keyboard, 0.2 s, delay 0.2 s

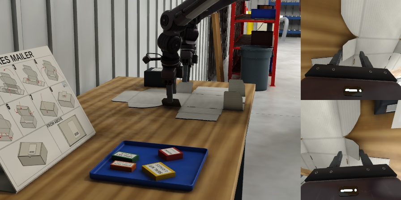R 159 345 1818, -7 96 -26, 24 27 93, 55. L 82 345 1524, 7 96 26, 23 -27 93, 56. Base. Camera 400, 0 23 97, 100 0 0

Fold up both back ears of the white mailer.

R> a4 r7 s14 k5 j1 x1 L> d4 r7 w15 i5 l1 x1
